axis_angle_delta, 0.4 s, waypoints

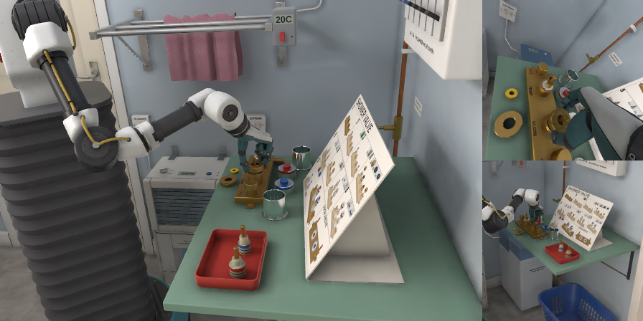R 465 -363 79, 0 0 -100, 97 26 0, 44, tips 15 16 124, 24 74 125, 6 75 125, -10 43 56, -22 42 51. Base. Camera 10 -1321 592, 36 83 -43, 90 -42 -7

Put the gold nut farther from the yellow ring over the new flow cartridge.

position: -0.2 0.0 0.1; rotation: -0.46 -0.16 -0.87 0.1; gripper: 2.9; thumb: 0.1 2.2 -0.4; index: -0.1 -1.0 -0.2; middle: 0.0 -1.1 -0.3; ring: 0.0 0.0 0.0; little: 0.0 0.0 0.0
base: 0.0 0.0 0.0
